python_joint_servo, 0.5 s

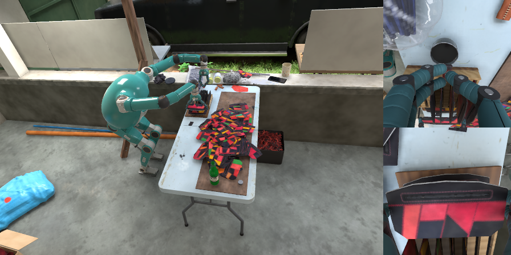R joints 129 33 -82 67 99 -89 -118, 592 17 62, 0 0 -100, -100 0 0, 126, tips 0 -87 138, 12 86 139, -12 88 138. L joints 103 81 -56 78 -70 90 24, 594 323 92, 1 -34 -94, 100 1 1, 0, tips 0 6 144, 12 -9 146, -12 -9 146. Torso joints 288. Base. Camera 1077 -1576 1312, -25 71 -66, 97 23 -11
right.servo_j([2.250, 0.582, -1.423, 1.174, 1.729, -1.556, -2.068])
right.gripper.move(0.126)
right.move_thumb(0.000, -0.087, 0.138)
right.move_index(0.012, 0.086, 0.139)
right.move_middle(-0.012, 0.088, 0.138)
left.servo_j([1.790, 1.414, -0.980, 1.360, -1.225, 1.572, 0.414])
left.gripper.move(0.000)
left.move_thumb(0.000, 0.006, 0.144)
left.move_index(0.012, -0.009, 0.146)
left.move_middle(-0.012, -0.009, 0.146)
torso.move(0.288)
base.move(0.000, 0.000, 0.000)

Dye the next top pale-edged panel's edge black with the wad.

right.servo_j([2.284, 0.607, -1.406, 1.209, 1.753, -1.591, -2.045])
right.move_thumb(0.000, -0.066, 0.147)
right.move_index(0.012, 0.070, 0.146)
right.move_middle(-0.012, 0.069, 0.146)
left.servo_j([1.760, 1.414, -0.984, 1.378, -1.229, 1.539, 0.413])
left.gripper.move(0.001)
left.move_thumb(0.000, -0.017, 0.130)
left.move_index(0.012, 0.009, 0.137)
left.move_middle(-0.012, 0.009, 0.137)
torso.move(0.289)
